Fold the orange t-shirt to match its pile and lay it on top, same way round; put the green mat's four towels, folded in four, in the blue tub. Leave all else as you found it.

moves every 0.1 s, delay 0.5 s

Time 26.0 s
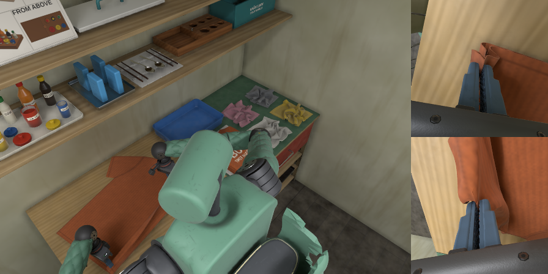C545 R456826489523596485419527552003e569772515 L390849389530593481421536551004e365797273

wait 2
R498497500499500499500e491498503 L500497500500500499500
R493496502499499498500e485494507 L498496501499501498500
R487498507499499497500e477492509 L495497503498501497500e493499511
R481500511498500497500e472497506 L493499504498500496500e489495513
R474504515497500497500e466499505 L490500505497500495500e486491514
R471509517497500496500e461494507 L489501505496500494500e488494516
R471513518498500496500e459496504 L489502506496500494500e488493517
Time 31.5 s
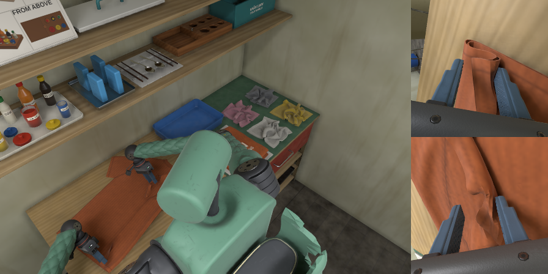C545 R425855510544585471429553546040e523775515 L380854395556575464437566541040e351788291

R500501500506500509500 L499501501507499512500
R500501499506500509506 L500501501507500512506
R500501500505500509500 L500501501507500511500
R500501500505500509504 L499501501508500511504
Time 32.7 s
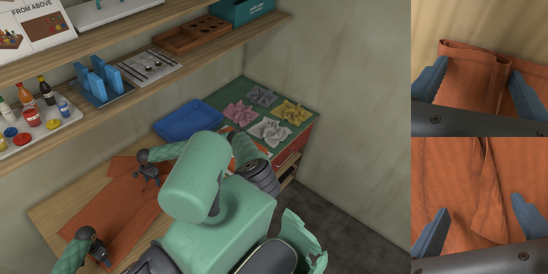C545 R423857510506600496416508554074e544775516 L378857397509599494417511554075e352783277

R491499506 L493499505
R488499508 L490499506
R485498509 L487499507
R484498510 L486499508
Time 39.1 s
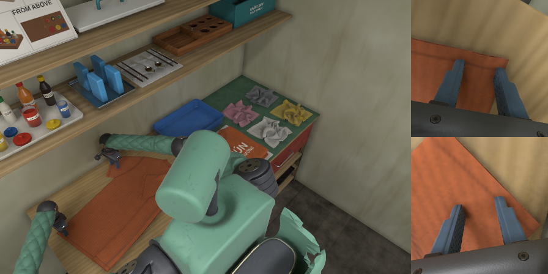C545 R361861546500600500416500555038e474769498 L317861436500600500416500554037e345782313

hold
L501502500
hold
L501501499
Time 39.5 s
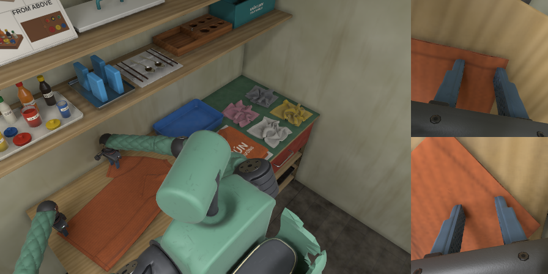C545 R361861546500600500416500555038e474769497 L317861436500600500416500554037e345782314

hold
R503501499500500500494 L502501499501500500494
R504501498 L503501499
R505501497500500500493 L503501498500500500490
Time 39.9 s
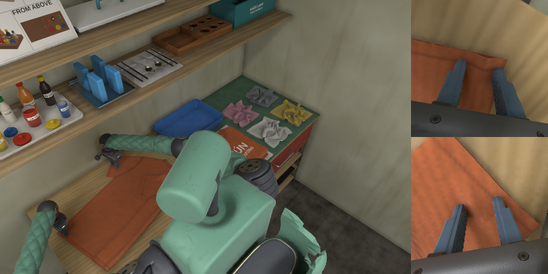C545 R361861546500600500416500555033e473769497 L317861436500600500416500554033e345782314

R505501497 L504501498
R505501498499500500494 L504501498500500501495
R505501498 L504501498
R505501498500500500495 L504501498500500500494
R505501498 L505501497
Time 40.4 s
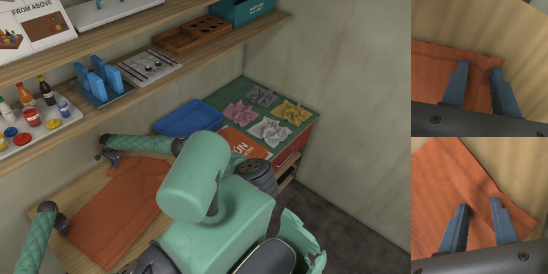C545 R361861546500600501416500555021e474769497 L317861436500600501416500554020e345782313

R505501498500500500495 L505501497500500500495
R506501498500500500495 L504501498
R506501498 L504501498
R505501497 L505502498
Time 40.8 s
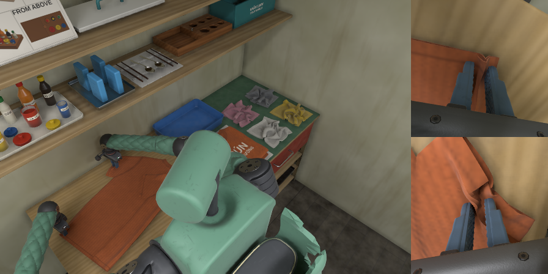C545 R362861545500600500416500554009e476770498 L318861435499600500416499554009e345782312

hold
R503502499499500500490
R503502499
R503502499500501500500 L502501499
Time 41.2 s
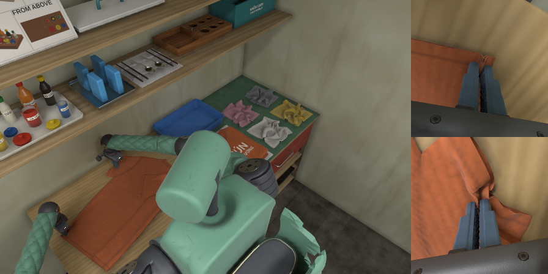C545 R363861545500600501416500554003e478770499 L319861434499600501416499554005e345782311

hold
hold
hold
hold
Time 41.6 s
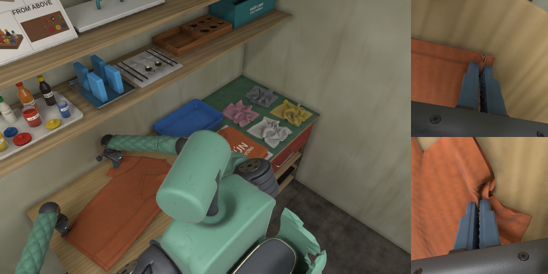C545 R364861544500600500416500554003e479771500 L320861434499600501416499554005e345782311

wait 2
R503501499
R504499498500500501500 L503500499500500501500
R506495497501500502500 L504498498501500502500
R508489497502500503500 L505496497502500503500
R510482495502500504500 L505493497503500504500
R513475493503500505500 L506490496503500505500
R516470491503500507500 L508487495504500506500
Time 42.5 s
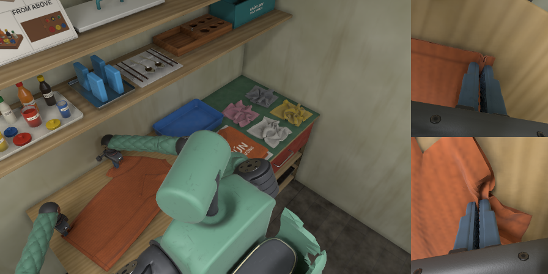C545 R364861544500600500416499555003e480771500 L320861434499600501416499554005e345782311

R520466488504500508500 L509485495504500507500
R525465486504500508500 L509485494505500508500
R527466484504500507500e538495515 L511486493505500508500
R530469483504500507500 L513487491505500508500
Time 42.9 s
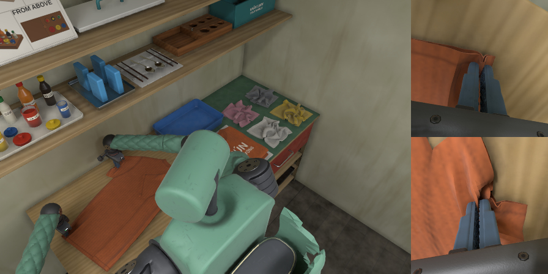C545 R366858543496600503416495555003e488772504 L321860433495600503416494554005e345782308

R532472481504500508500 L514488491505500508500
R535478480504500508500 L514490491505500508500
R536483479505499508500 L514491490505500508500
R536490478505499508500 L515494490504500508500
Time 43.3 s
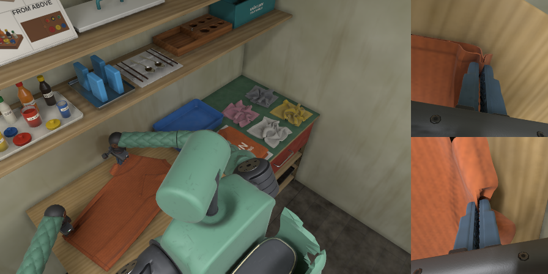C545 R376842537484598511418481554003e513771515 L325854430484598511417481553004e345780298

R537496478505500508500 L515496490504500508500
R537502479505500508500 L516499490505500508500
R536507479504500508500 L515501490505499508500
R534514480504500508500 L514504490505499508500
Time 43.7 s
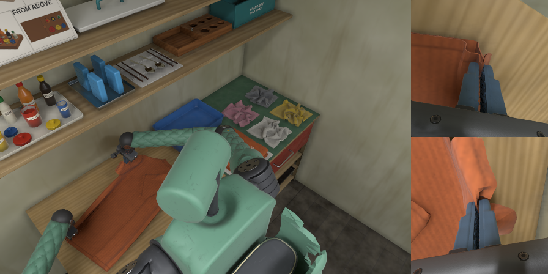C545 R388832529474595517420470552003e529770518 L330850427474595517420469551004e345779292

R532519480505500508500 L513506491505500508500
R530524481505500508500 L512508492505500508500
R529528482505500508500 L511509492505500508500
R525529485505500507500 L510509493505500508500
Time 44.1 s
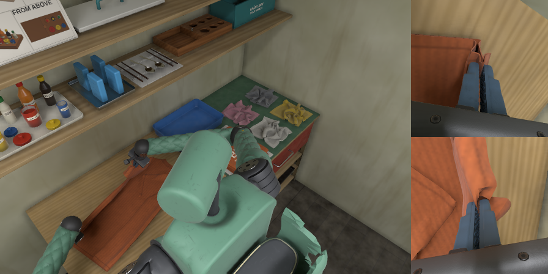C545 R403830520463590524424456549003e549771518 L336848423463590524424456549004e347780285

R521529487505500507500 L509510494504500507500
R517526489504500507500 L507509495504500507500
R513521492503500506500e511510490 L505507496503500506500e505506499
R510517494503500504500 L504505497503500505500e503504501
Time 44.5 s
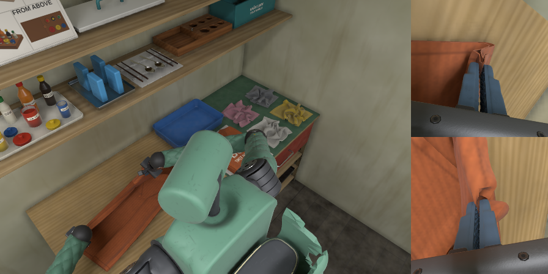C545 R417838511453583530430444545003e566775514 L341851419453583530430444545004e351783279

R507512496503500503500 L503503498502500503500
R504507497502500503500 L503502498501500502500
R502502498 L502501498501500502500
R502500499
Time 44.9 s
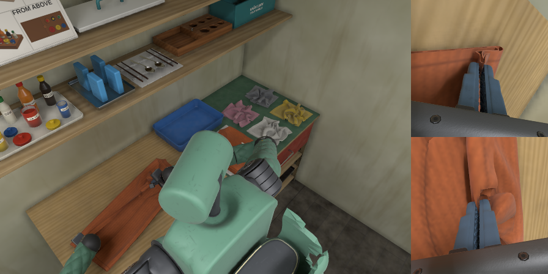C545 R426852505444575536437434541003e579782506 L345856416444575536437433540004e355787275

hold
hold
hold
hold
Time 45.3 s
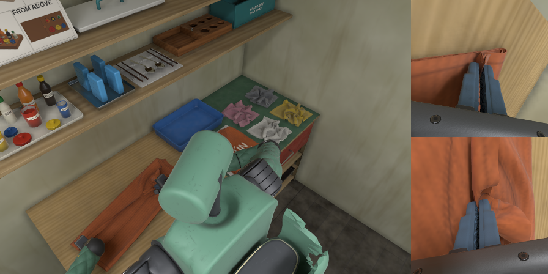C545 R429857504441571538440430538003e581784504 L346858416441571538440430539004e356788274

hold
R500499499 L500498499
hold
R500498499
L500499499
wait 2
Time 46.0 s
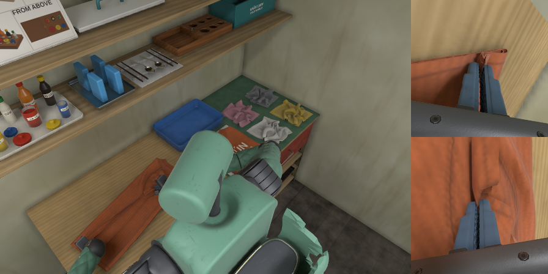C545 R429857503441571538440430539003e581784504 L346858416440571538441429538004e356788274

hold
hold
R498496501500500500517 L498495501500500500516
R495493503500500500537 L495492503500500500536
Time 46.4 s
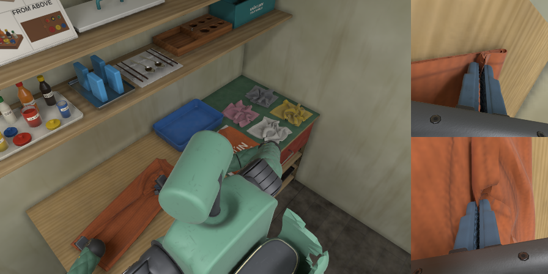C545 R429857503441571538440430538003e581784504 L346858415440571538441429538004e356788274

R494491504 L494491503
R494491503500500500538 L494492503500500500540
R494490503 L494491503500500500526
R495492503 L495492503
L497495502
hold
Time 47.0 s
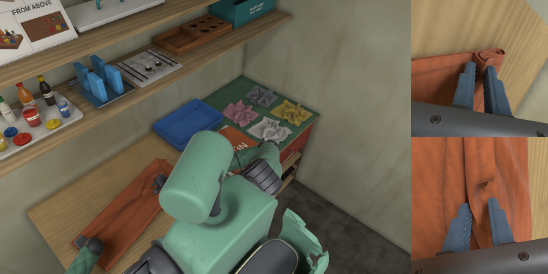C545 R427855505441571538440430539040e580783505 L344855417441571538441429538034e355787275

hold
hold
hold
R497498503497500495500 L501498500497500495500
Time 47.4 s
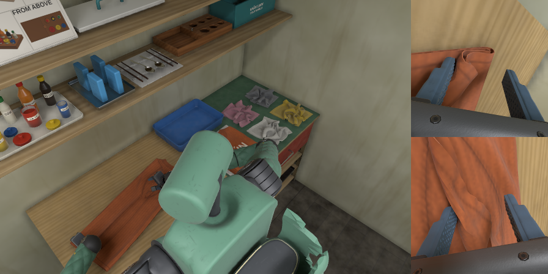C545 R425852506441571538440430539059e578783506 L342853418441571538440430539060e354786276

R494499506494500490505 L502498500494500490505
R493499507493500488500 L502499500493500487500
R495500506492500487500 L503500500492500487500
R496498505492500487500 L504498500492500487500
R497498503492500487505 L505499499492500487505
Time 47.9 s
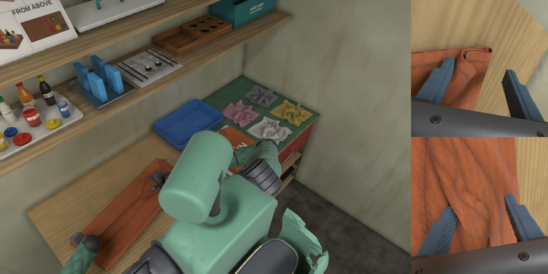C545 R425852506442572538440431539059e578783506 L342853418441572538440430539060e354786276

R498499503492500487500 L504499499492500487500
R499499503492500487500 L504499499492500487500
R499501503492500487500 L503499499492500487500
R500501503492500488504 L503499498492500488504
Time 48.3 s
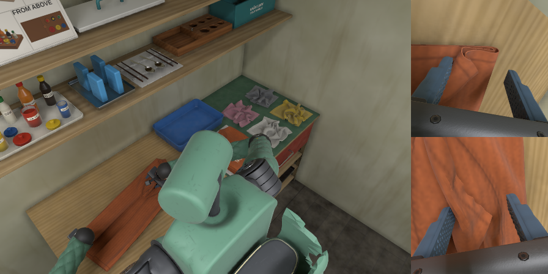C545 R422853510455585529429447546064e570779511 L343853418455585529429447546065e351783279

R501500502492500488500 L504498498492500488500
R502500501493500488500 L504499498493500487500
R502501500493500488500 L505501498493500488500
R502503499493500490500 L504502498494500490500
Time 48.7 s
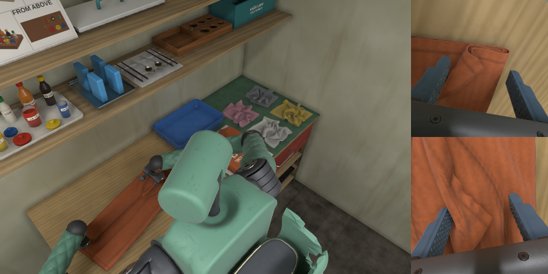C545 R421853511472594518421467551069e560776514 L344853418472594518420467551070e349781283

R504506499494500491500 L504503498495500491500
R506507499496500492500 L504505497495500492500
R508505497496500493500 L505505497495500493500
R510503496497500495500 L507503496497500495500
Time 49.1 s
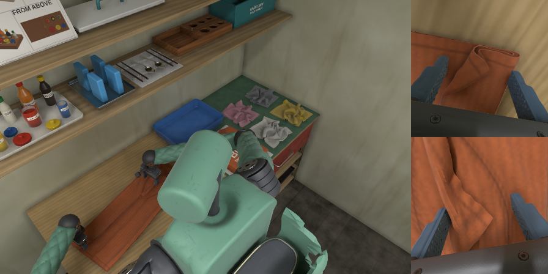C545 R421854512490599507417488554073e552774516 L345854417491599506416489553074e347780288

R515501493498500497500e500499501 L510501494498500498500
R521500488 L513500491
R526499484 L516500489500500500500
R530500479 L519499487e501499494
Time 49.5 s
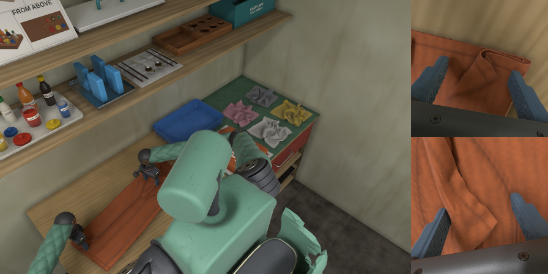C545 R423857511504600497416505554073e545775516 L347856417505600497416506554074e347782293

R533499478 L521499487
R535499477 L522500486
R533499479 L522501486
R531500481 L520499487
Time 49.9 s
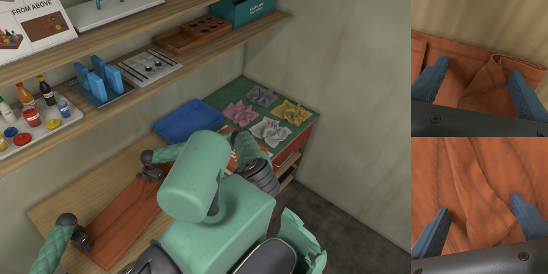C545 R431858507507600495416508554073e551774516 L352857413507600495416508554074e347782290

R527500484 L517499488
R522498487 L515499489
R517494491 L513495492
R513489494 L511489494
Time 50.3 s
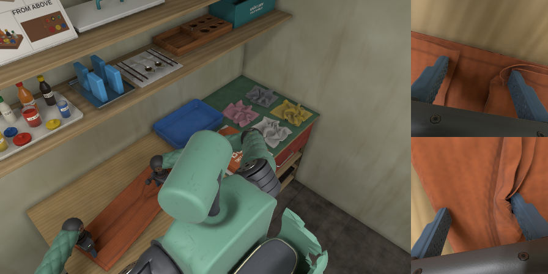C545 R443858498507600496416508554073e560773516 L360857408507600496416508554074e348781286

R510482497 L509483495
R509478499 L507480495
R505484499 L504485496
hold
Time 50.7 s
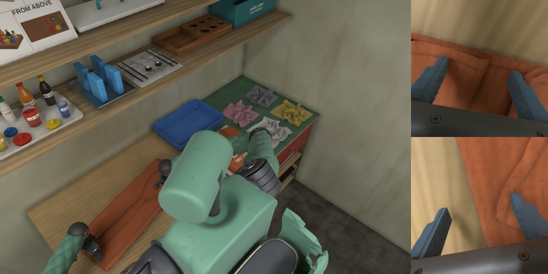C545 R454857491507600495416508554073e571771515 L367857403507600496416508554074e349781281

hold
L500499500
hold
hold
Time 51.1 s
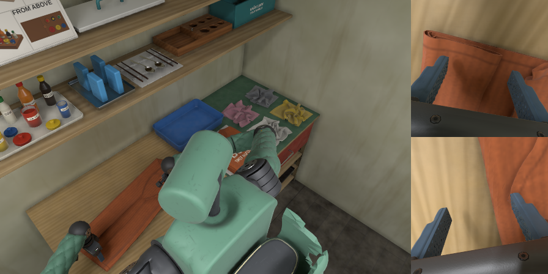C545 R458850491507600495416508554073e575767516 L370850401507600496416508554074e348779279

R501498500 L503498500
R502497501501499500500 L505497502500499500500
R503495503501498500500 L509496505500498500500
R503494505500497500500 L513495508500498500500
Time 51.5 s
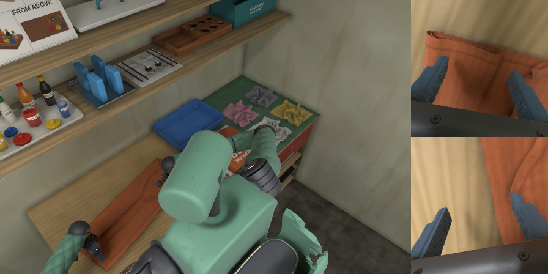C545 R458850491507600495416508554073e575768516 L370850401507600496416508554074e348779279

R504493507500497501500 L518493511500497500500
R506492509500496501500 L522492514500496501500
R507491511500495500500 L528490518500495501500
R508490513500494500496 L532489520500494500496
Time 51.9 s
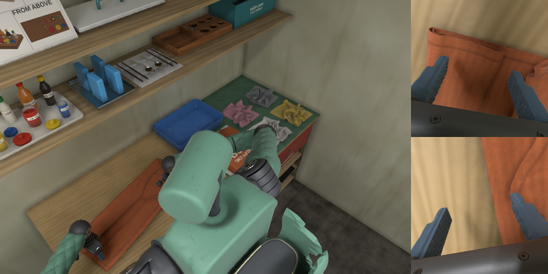C545 R458850491507600496416508553073e575767516 L371850402507600496415508553074e348780280

R509488515500493501500 L536488523500493500500
R510486517500492501500 L540487526500492501500
R510486518500492501500 L543487528500492501500
R510487519500491501496e507485504 L544487529500491500496
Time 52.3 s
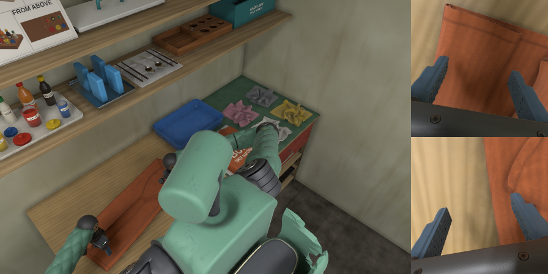C545 R460847496507600496412508548073e578764517 L381847408507600496412508548074e350785288

R511488519500491500500 L546488529500491500500
R511488519501491500500 L546489530500491501500
R511489518501491501500 L544490529500491501500
R511490519500491501496 L545491529500491500496e520516548
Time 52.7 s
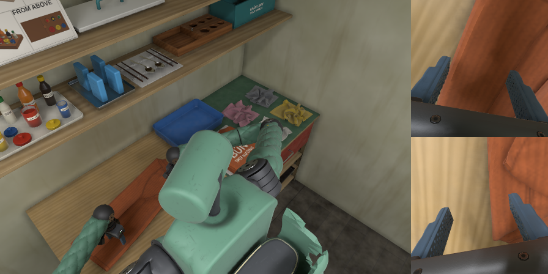C545 R464842502506600497408507539069e582759518 L395842418506600497408507539070e353791298

R510491519500491501500 L546492529500491500500e511504552
R510493519500491501500 L546493530501492501500e504493556
R510495518500491501500 L545495529501492501500e507493555
R510496519501491501496 L545496528500491500496e517500551
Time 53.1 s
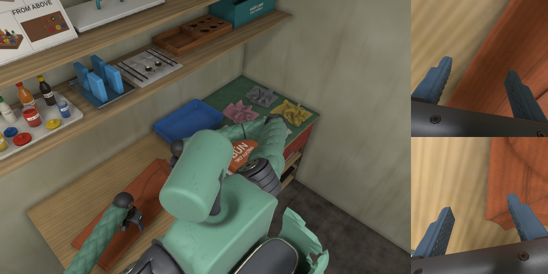C545 R469837512505600498403505524065e589751519 L418837433505600497403506524066e363804321

R511497519501491501500 L546497529500491500500e517496553
R511497518500491500500 L546498529500491500500e521497551
R511498518500492500500 L545498529500491500500
R510498519501492501496 L545498529500491500496e532503545
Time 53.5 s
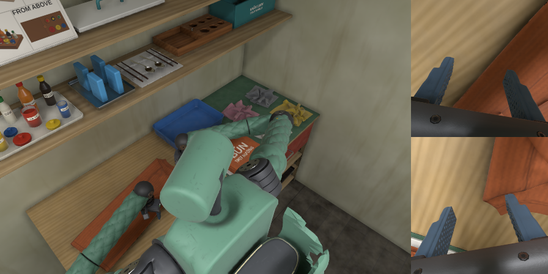C545 R474835520504600498401504511061e593746519 L437835446504600498401504511062e368803343

R511498519501491501500 L546498530501491501500e532500546
R511499518500491501500 L544499529501491501500e536502542
R510499518500491501500 L545500528500492501500
R510498519500491501496 L546499530500491500496
